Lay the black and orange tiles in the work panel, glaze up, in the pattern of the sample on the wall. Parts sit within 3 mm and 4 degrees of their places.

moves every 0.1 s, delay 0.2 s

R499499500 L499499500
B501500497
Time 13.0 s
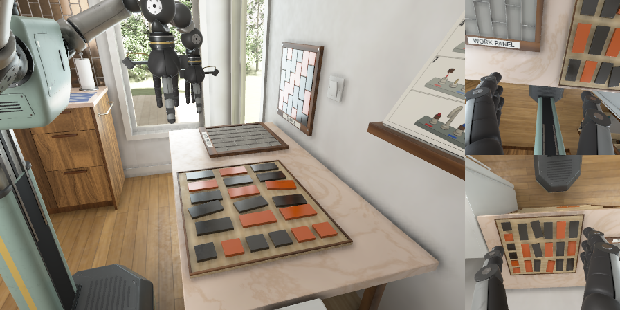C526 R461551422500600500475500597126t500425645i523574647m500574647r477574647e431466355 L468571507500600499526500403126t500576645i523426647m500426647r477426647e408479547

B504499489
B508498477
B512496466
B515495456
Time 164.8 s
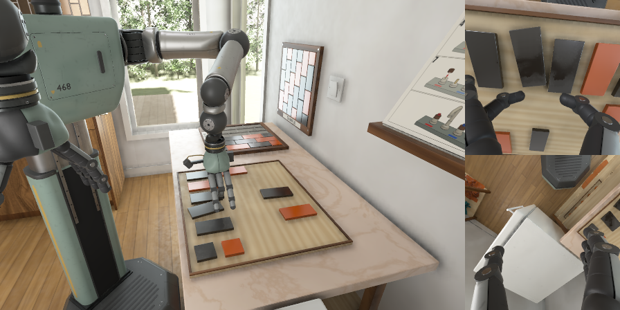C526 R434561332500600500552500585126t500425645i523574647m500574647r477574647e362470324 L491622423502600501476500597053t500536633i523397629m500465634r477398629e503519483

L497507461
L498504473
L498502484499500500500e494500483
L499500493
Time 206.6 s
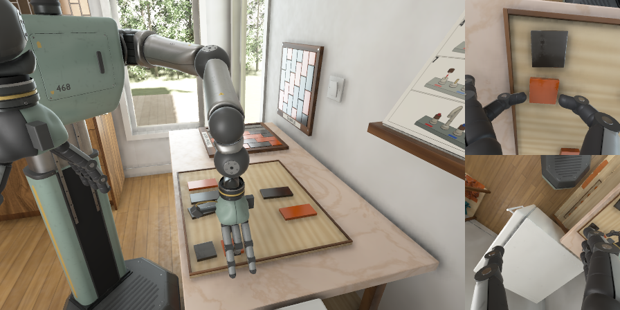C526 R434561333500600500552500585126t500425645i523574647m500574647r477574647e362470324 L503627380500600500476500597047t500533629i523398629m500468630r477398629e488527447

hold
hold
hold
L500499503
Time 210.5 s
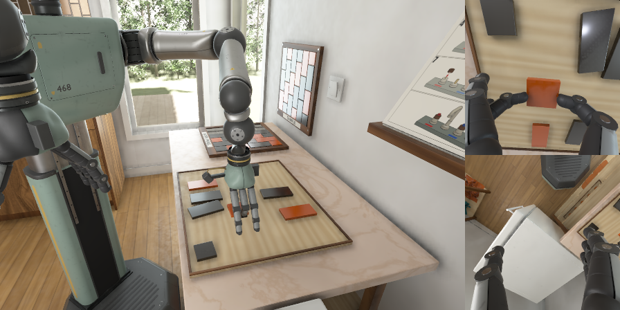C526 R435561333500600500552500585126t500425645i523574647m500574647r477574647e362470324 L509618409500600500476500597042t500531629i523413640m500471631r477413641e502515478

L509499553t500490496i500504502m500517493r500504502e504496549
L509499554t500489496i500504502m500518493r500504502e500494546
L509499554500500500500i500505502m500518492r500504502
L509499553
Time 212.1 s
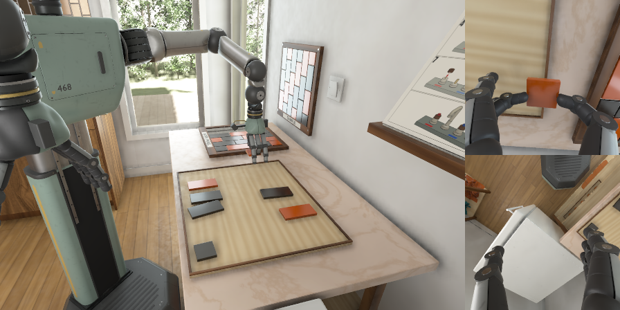C526 R435561333500600500552500585126t500425645i523574647m500574647r477574647e363470324 L525618501501600499477502597042t500531630i523422645m500471631r477422645e482517555

L509498553
L509498553500500500500
L508498552
L508499551
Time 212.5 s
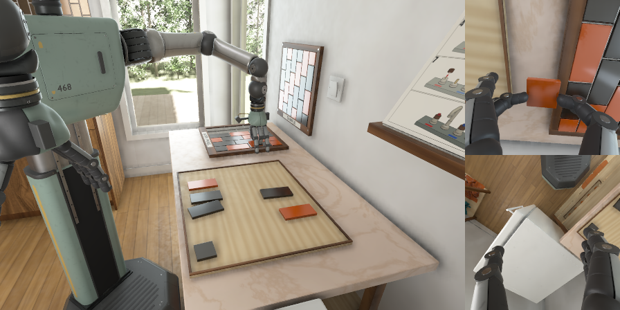C526 R435561333500600500552500585126t500425645i523574647m500574647r477574647e363470324 L529618524501600498477502597042t500531630i523422645m500471631r477422645e472520564

L509499551
L509498551
L508498553
L508499552500500499500
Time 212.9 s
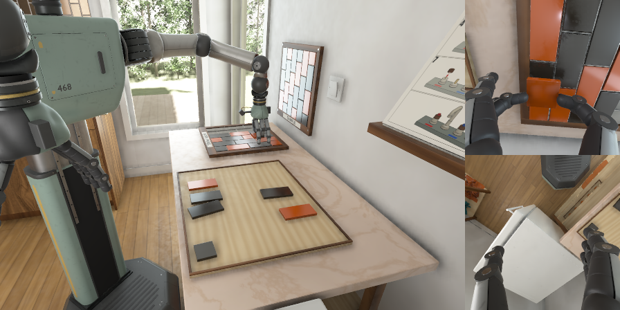C526 R435561333500600500552500585126t500425645i523574647m500574647r477574647e363470324 L534618546500600498477502597042t500531630i523422645m500471631r477422645e468521568

L508499552
L508499551
L509500550
L508502548500500500500
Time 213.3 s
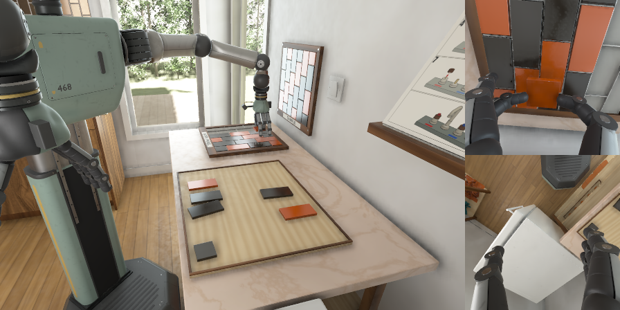C526 R435561333500600500552500585126t500425645i523574647m500574647r477574647e363470324 L538618569501600497477503597042t500531630i523422645m500471631r477422645e469522567

L507504543
L506504536
L503502521
hold
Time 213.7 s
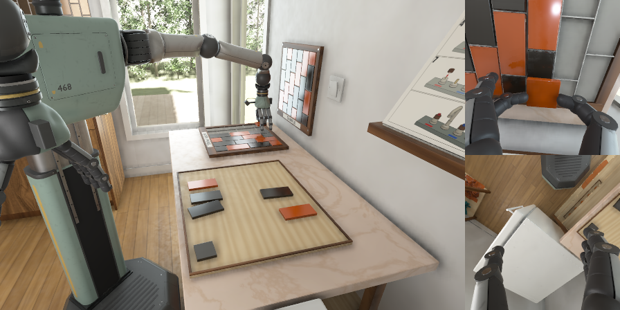C526 R435561333500600500552500585126t500425645i523574647m500574647r477574647e363470324 L541619589501600497477503597042t500531630i523422645m500471631r477422645e480524558

hold
hold
hold
hold
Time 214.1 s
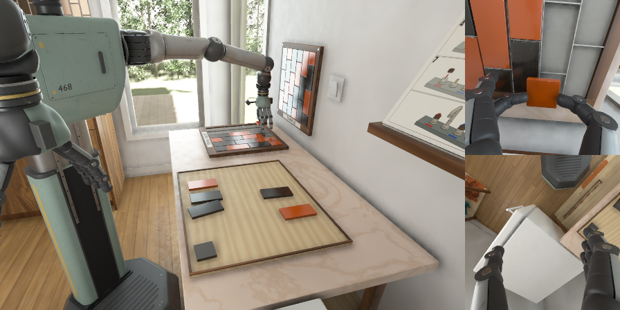C526 R435561333500600500552500585126t500425645i523574647m500574647r477574647e362470324 L542619593501600497477503597042t500531630i523422645m500471631r477422645e481525556

L498499497
hold
hold
L497498500
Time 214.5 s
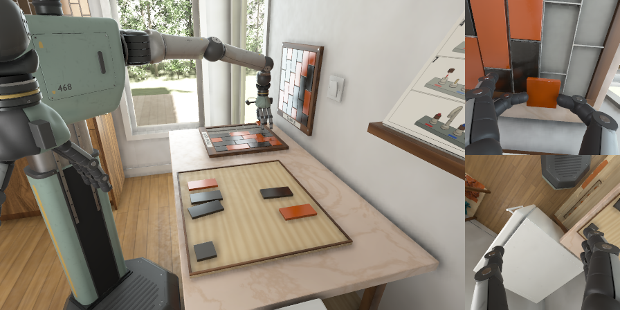C526 R435561333500600500552500585126t500425645i523574647m500574647r477574647e363470324 L542620593501600498477503597042t500531630i523422645m500471631r477422645e480524557

L497502506499499500500
L497505511
L498505509e506508491
L498502505
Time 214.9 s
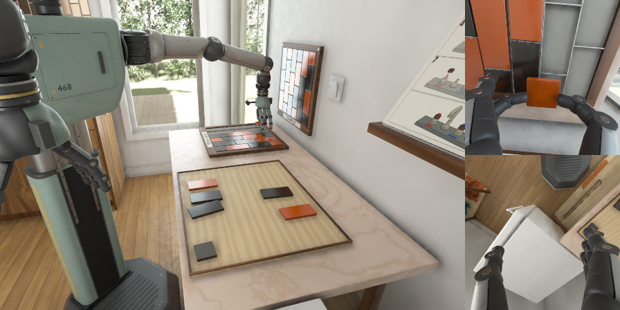C526 R434561333500600500552500585126t500425645i523574647m500574647r477574647e363470324 L542620595501600497476503597042t500531630i523422645m500471631r477422645e483527554

hold
L498498500
hold
hold
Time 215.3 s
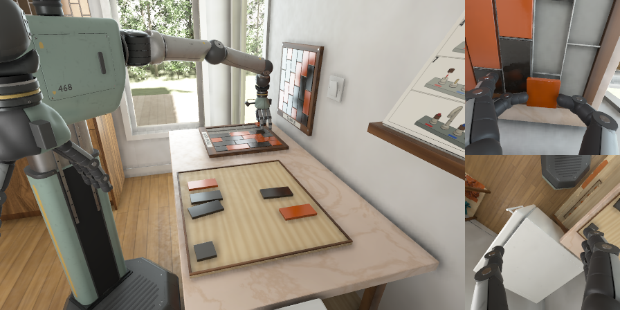C526 R435561333500600500552500585126t500425645i523574647m500574647r477574647e362470324 L542622597501600497476503597042t500531630i523422645m500471631r477422645e483527554

Lt500489495i500493496m500518493r500494497
Li500490495r500490495
hold
Li500491494r500491495
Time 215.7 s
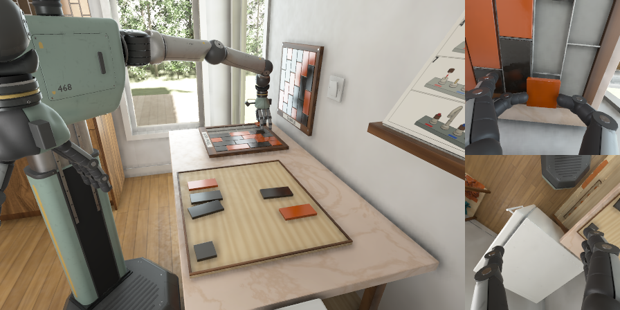C526 R435561333500600500552500585126t500425645i523574647m500574647r477574647e362470324 L542622597501600497476503597042t500531630i523419644m500471631r477419643e483528553

Li500491494r500491494
Li500491494r500491494
Li500491494r500491494
Li500494495r500491493
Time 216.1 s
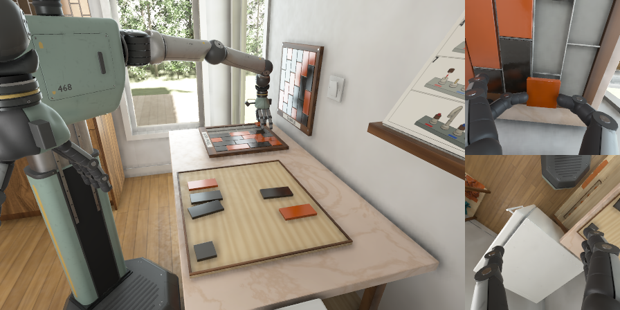C526 R435561333500600500552500585126t500425645i523574647m500574647r477574647e362470324 L542622597501600497476503597042t500531630i523408637m500471631r477408637e483528553

hold
hold
L498505500
L499512501
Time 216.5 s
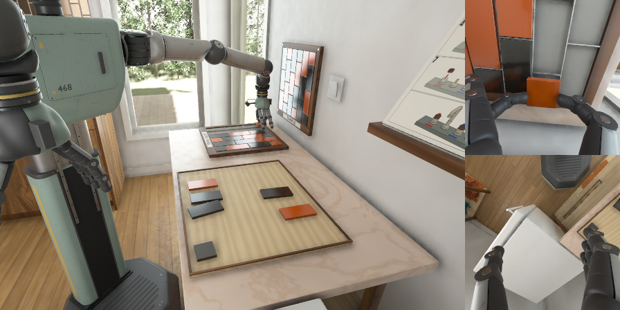C526 R435561333500600500552500585126t500425645i523574647m500574647r477574647e362470324 L542622597501600497476503597042t500531630i523403634m500471631r477400632e483528553

L500513502
L500511502500501499500
L499508500
L498505500
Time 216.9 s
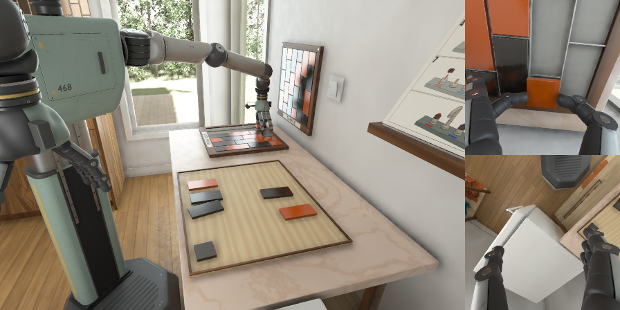C526 R435561333500600500552500585126t500425645i523574647m500574647r477574647e362470324 L542627597501600497476503597042t500531630i523403634m500471631r477401632e484532551

L498503499500500500500
hold
L499502500m500515495
hold
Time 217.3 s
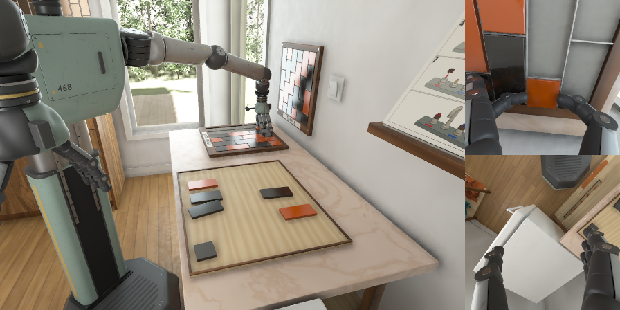C526 R434561333500600500552500585126t500425645i523574647m500574647r477574647e362470324 L542629598502600496477504597042t500531630i523403634m500471631r477401632e484533551

hold
Lt500492496i500498499m500512496r500497498
Lt500497499i500499499m500504499r500499499
L499501499t500501500i500501500m500500501r500501500
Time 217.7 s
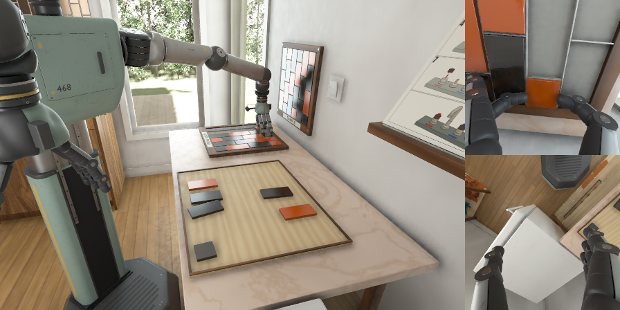C526 R434561333500600500552500585126t500425645i523574647m500574647r477574647e363470324 L542629598502600496477504597042t500531630i523403634m500471631r477401632e484534551

Li500501500m500500501r500501501
Lt500502500m500499500r500502502
Lt500502500m500498500r500502502
Lt500503501i500498499m500497501r500501500
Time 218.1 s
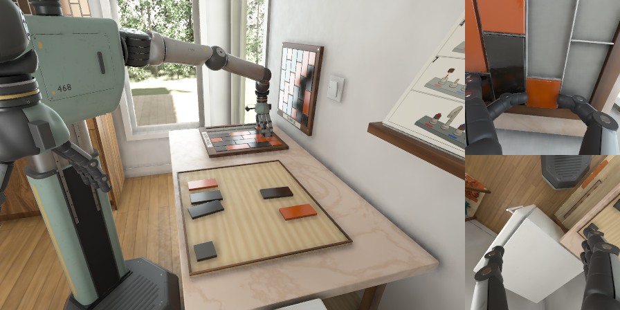C526 R435561333500600500552500585126t500425645i523574647m500574647r477574647e363470324 L542629598501600496477504597043t500531629i523403634m500471631r477401632e484533551

Li500500501m500496501r500499499
L498499499t500504501
L498494499t500504501m500495502
L499488499t500504501
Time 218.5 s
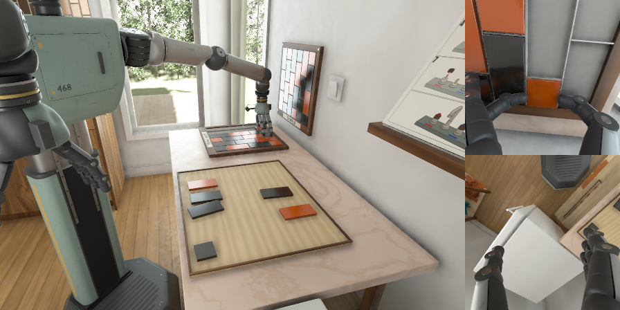C526 R435561333500600500552500585126t500425645i523574647m500574647r477574647e363470324 L542629598501600497477504597045t500532629i523401633m500470630r477401633e484533551

L498480496t500501500i500499499m500499501r500499500
L496477492t500499499i500497497m500502499r500498499
L492482483t500498499i500496496r500498498
L489490474500499500500i500496497
